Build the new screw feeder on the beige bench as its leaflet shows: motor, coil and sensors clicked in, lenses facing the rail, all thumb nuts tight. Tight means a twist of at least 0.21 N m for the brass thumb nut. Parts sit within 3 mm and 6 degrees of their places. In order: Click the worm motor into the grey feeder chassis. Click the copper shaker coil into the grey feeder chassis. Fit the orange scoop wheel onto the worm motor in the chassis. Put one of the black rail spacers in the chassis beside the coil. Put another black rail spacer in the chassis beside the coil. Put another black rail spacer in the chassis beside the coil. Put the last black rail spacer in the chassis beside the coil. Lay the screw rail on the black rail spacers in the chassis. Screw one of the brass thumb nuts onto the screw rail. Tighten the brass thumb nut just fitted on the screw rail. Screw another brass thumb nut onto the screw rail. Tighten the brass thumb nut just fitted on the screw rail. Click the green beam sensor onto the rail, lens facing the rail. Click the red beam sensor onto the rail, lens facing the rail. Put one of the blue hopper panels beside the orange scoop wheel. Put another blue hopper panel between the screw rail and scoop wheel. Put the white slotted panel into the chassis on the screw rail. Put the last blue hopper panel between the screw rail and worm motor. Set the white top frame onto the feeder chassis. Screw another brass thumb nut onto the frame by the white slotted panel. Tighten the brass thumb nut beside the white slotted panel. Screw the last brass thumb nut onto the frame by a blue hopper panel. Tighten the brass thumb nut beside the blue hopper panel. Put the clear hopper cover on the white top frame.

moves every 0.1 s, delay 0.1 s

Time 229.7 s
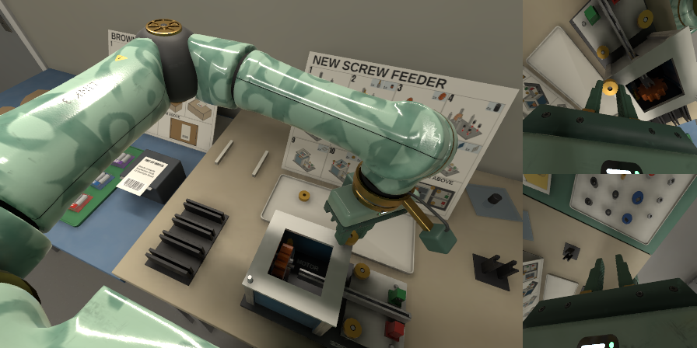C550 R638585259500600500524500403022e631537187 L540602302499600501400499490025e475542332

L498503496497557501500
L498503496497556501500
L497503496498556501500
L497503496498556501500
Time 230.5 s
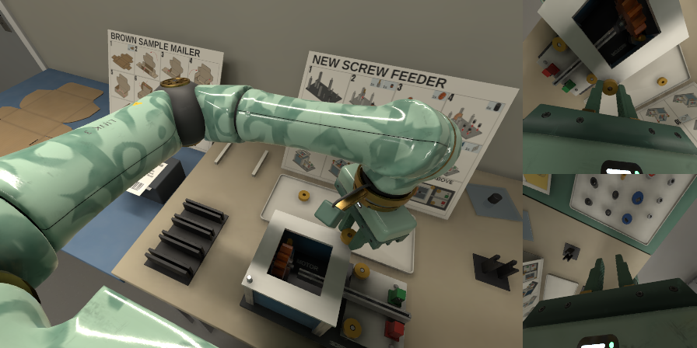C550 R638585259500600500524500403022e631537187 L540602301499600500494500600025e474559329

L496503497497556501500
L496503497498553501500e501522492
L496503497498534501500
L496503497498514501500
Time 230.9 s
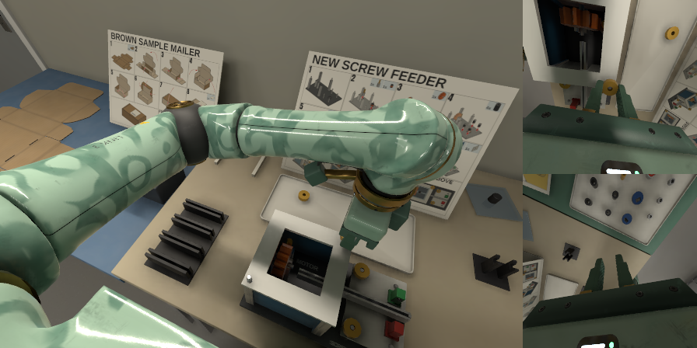C550 R638585259500600500524500403022e631537187 L540602301499600500556500583025e475564327

hold
hold
L499499500500500500500
hold
hold
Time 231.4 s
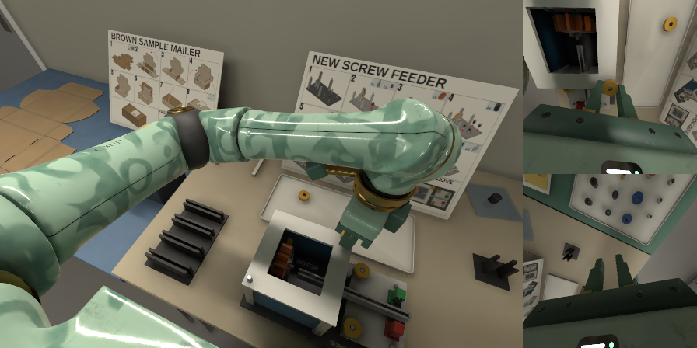C550 R638585259500600500524500403022e631537187 L540602301500600500560500580025e475566327

hold
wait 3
L500499500
L500499500500500500510
hold
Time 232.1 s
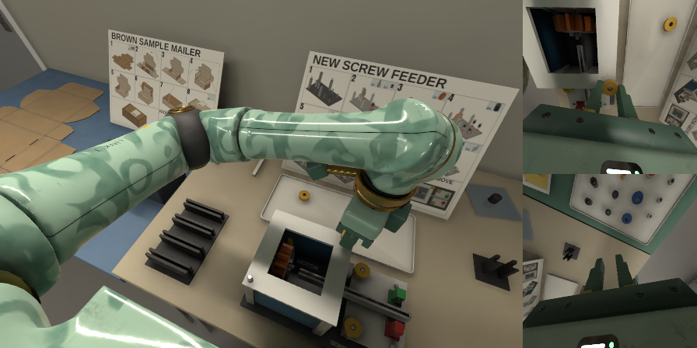C550 R638585259500600500524500403022e631537187 L540601302500600500560500580035e476566327

hold
L498501499499487501500
L497503498499465501500
L497503498500450501500
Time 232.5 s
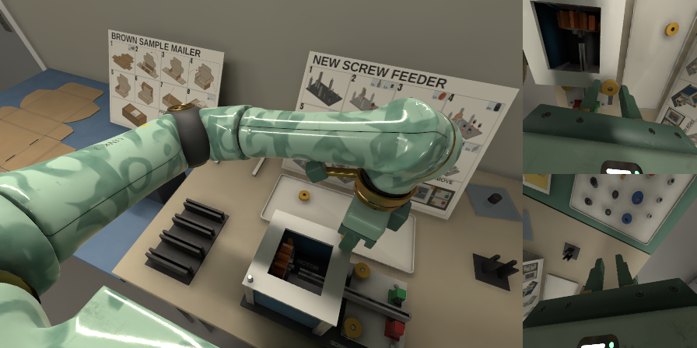C550 R638585259500600500524500403022e631537187 L540602301499600499541502591035e475564328

L498501499501446500500e498484506
L499500500501446500500
L500500499501446500500
L500500500501446501500
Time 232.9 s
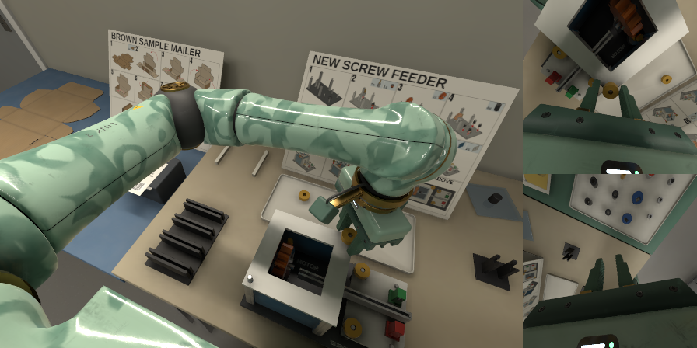C550 R638585259500600500524500403022e631537187 L539603301499600499474501596035e474558330

L500499500501446500500e500482503
L500499500501446500500
L500500500501446500500
L500500500501446501500
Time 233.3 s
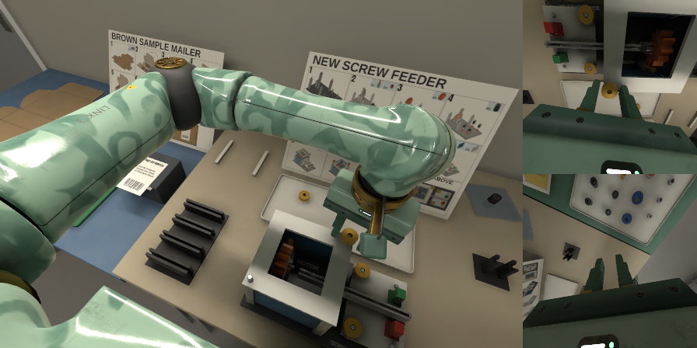C550 R638585259500600500524500403022e631537188 L539603301499600499409499541035e474548332

L500499500501446501500
L500499500501446500500e501483501
L499500500501446500500
L499500500501446500500
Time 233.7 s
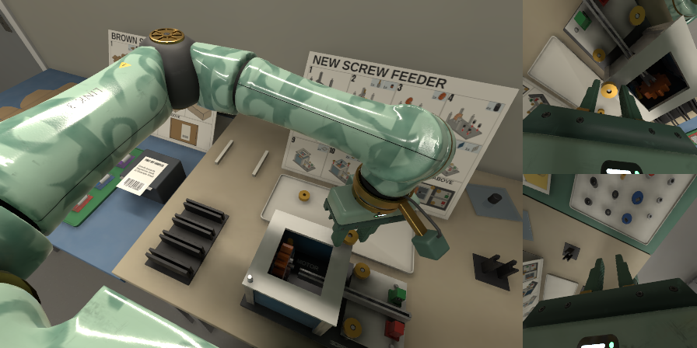C550 R638585259500600500524500403022e631537188 L539603301498600499403498474035e475542332

L500499500501446500500
L500499499501446500500
L500500499501446500500
L500500500501446500500
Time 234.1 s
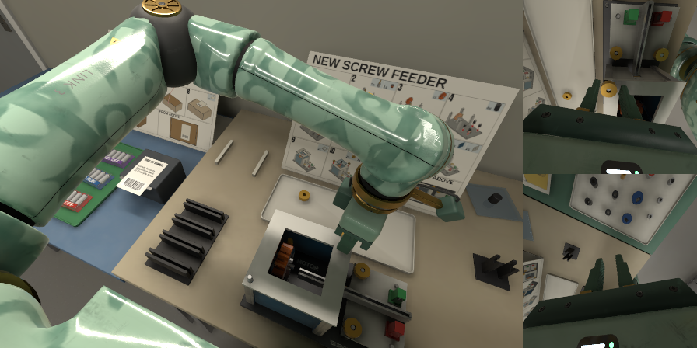C550 R638585259500600500524500403022e631537187 L539603301498600499459499409035e476532331

L500499500501446500500
L500499500500446500500
L500500499500446500500e504484495
L500500500501446500500
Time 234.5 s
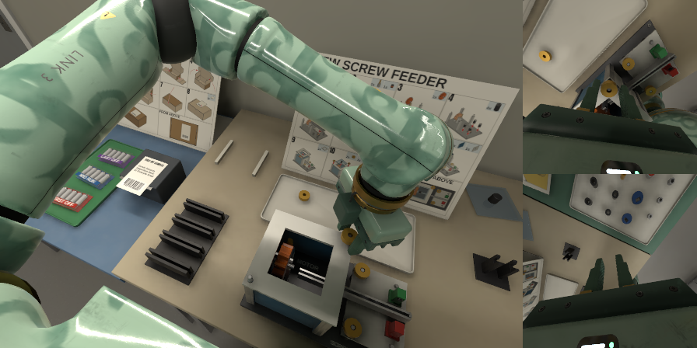C550 R638585259500600500524500403022e631537187 L539604301498600499535500406035e478524329

L500499500501446500500
L500499500500459500500
L500499499500480500500
hold
